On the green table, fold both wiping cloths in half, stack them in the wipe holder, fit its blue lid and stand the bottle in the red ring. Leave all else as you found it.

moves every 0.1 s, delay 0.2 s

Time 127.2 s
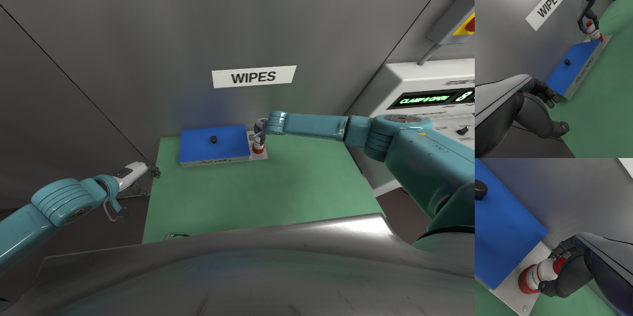C558 R524646365502600499483502599040t515517624i524572625m506572625e584569304 L427623299502600509477509403040t515481624i524425625m507425625e375575215 E493558

R500500500
hold
hold
hold
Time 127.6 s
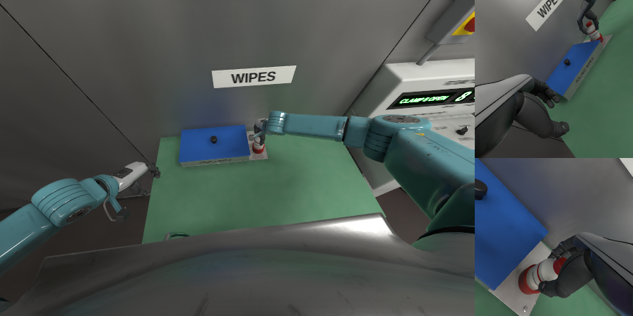C558 R524646365502600499483502599040t515517624i524572625m506572625e584570304 L427623300502600509477509403040t515481624i524425625m507425625e375575215 E493558

hold
R500500500
Rt501513498i499493499m500494498
R500499500t500502500i500499500m500499500
Rt500499500i500501500m500501500
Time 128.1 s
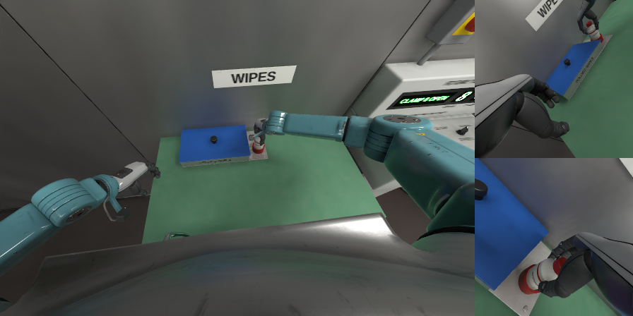C558 R524646365502600499483502599041t515516624i524572626m506572625e584570304 L427623299502600509477509403040t515481624i524425625m507425625e375575215 E493558

R500498500t500499500i500501500m500501500
R500496500t500499500i500502500m500502500
R500492500t500498500i500503500m500502500
R500485499t500493500i500509500m500508500
R500473499t500490500i500513500m500512500
R503464495t500493500m500511500
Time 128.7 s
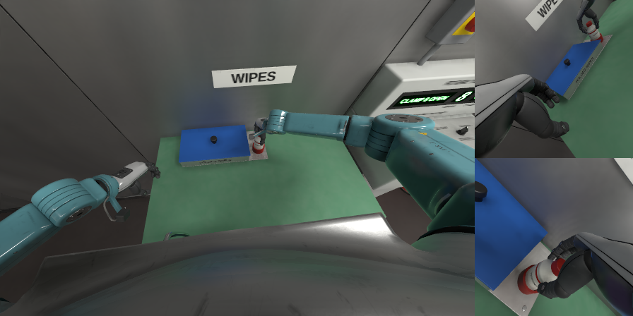C558 R524644365502600499483502599046t515514625i524575626m506575625e584569304 L427623299502600509477509403040t515481624i524425625m507425625e375575215 E493558

R510462483501501500500
R516467470502501500500t501500499e532484489
R521477460503501501500t501501500e537487482
R524485455503502501500
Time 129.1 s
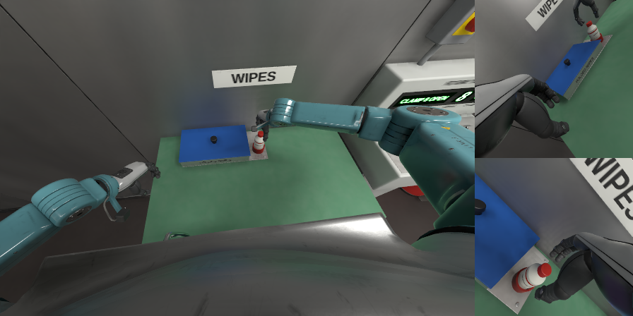C558 R526630362502600500484501599066t515506625i524587626m506587625e592563303 L427623299502600509477509403040t515481624i524425625m507425625e375575215 E493558

R525490453503502501500
R524490454503501501500
R524490454502501501500
R522491458502502501500
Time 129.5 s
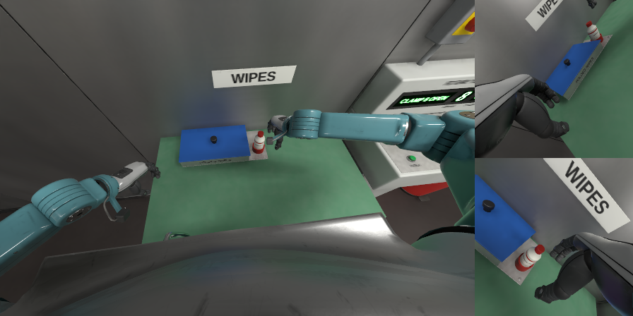C558 R537621341500600506486494599066t515507625i524588626m506587625e611559290 L427623299502600509477509403040t515481624i524425625m507425625e374575215 E493558

R518493467
R512495478501501500500e513491486
R506498490e506494494
hold
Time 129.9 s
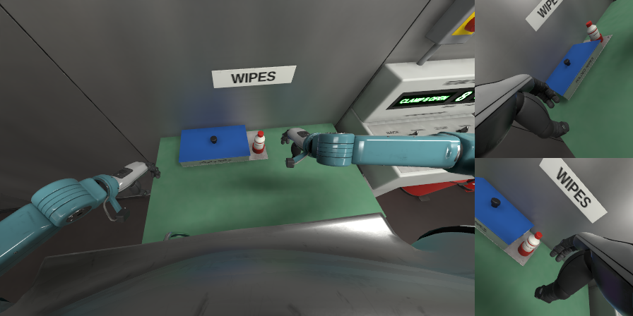C558 R545618326499600510488490599066t515507625i524588626m506587625e619556280 L427623299502600509477509403040t515481624i524425625m507425625e374575215 E493558

hold
hold
hold
hold
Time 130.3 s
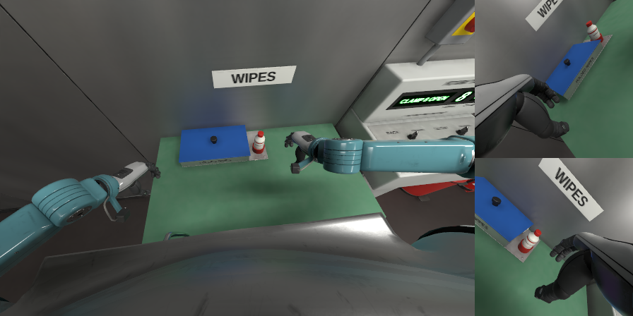C558 R546617324499600510489490599066t515507625i524588626m506587625e620555280 L427623299502600509477509403040t515481624i524425625m507425625e375575215 E493558

hold
hold
hold
hold
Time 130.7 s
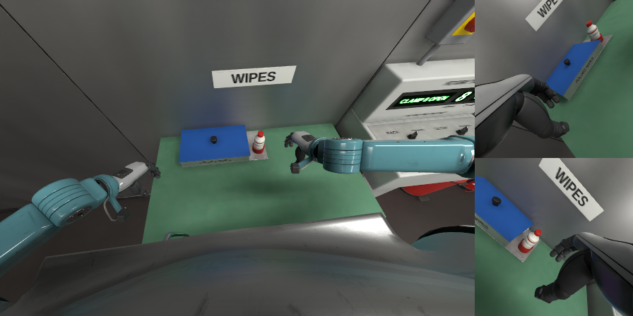C558 R546617324500600510489490599066t515507625i524588626m506587625e620555280 L427623299502600509477509403040t515481624i524425625m507425625e375575215 E493558

hold
hold
hold
hold
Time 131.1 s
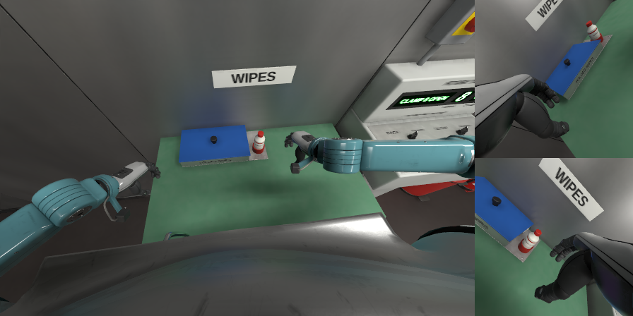C558 R546617324500600510489490599066t515507625i524588626m506587625e620555280 L427623299502600509477509403040t515481624i524425625m507425625e375575215 E493558

done
